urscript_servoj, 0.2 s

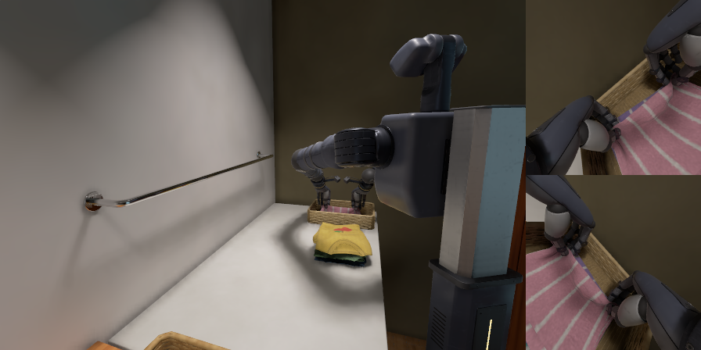R joints 84 23 -114 84 44 -57 97, 633 -90 57, 3 5 -100, 98 -17 2, 0, tips 16 43 122, 21 59 126, 4 57 124, -13 52 122, -27 54 109. L joints 79 12 -105 46 103 -33 -8, 708 41 56, -3 -5 -100, -79 62 0, 0, tips 17 -44 122, 20 -57 126, 4 -57 125, -12 -51 122, -27 -53 109. Torso joints 707. Base. Camera -630 594 492, 97 -15 -18, -16 -99 -3
servoj([1.4725, 0.3946, -1.9887, 1.4680, 0.7597, -0.9937, 1.6901]) # right
rq_move(255) # right
set_thumb([0.016, 0.043, 0.122]) # right
set_index([0.021, 0.059, 0.126]) # right
set_middle([0.004, 0.057, 0.124]) # right
set_ring([-0.013, 0.052, 0.122]) # right
set_little([-0.027, 0.054, 0.109]) # right
servoj([1.3704, 0.2090, -1.8394, 0.7998, 1.7913, -0.5683, -0.1385]) # left
rq_move(255) # left
set_thumb([0.017, -0.044, 0.122]) # left
set_index([0.020, -0.057, 0.126]) # left
set_middle([0.004, -0.057, 0.125]) # left
set_ring([-0.012, -0.051, 0.122]) # left
set_little([-0.027, -0.053, 0.109]) # left
set_torso([0.707])
set_base([0.000, 0.000, 0.0000])

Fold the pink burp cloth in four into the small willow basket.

servoj([1.4565, 0.3894, -1.9892, 1.4326, 0.7540, -0.9723, 1.6783]) # right
set_thumb([0.018, 0.056, 0.117]) # right
set_index([0.020, 0.046, 0.121]) # right
set_middle([0.004, 0.053, 0.122]) # right
set_ring([-0.013, 0.053, 0.122]) # right
set_little([-0.027, 0.055, 0.109]) # right
servoj([1.3419, 0.1680, -1.8084, 0.7149, 1.8132, -0.5784, -0.2027]) # left
set_thumb([0.018, -0.057, 0.117]) # left
set_index([0.020, -0.046, 0.121]) # left
set_middle([0.004, -0.051, 0.122]) # left
set_ring([-0.012, -0.052, 0.122]) # left
set_base([0.000, 0.000, -0.0003])
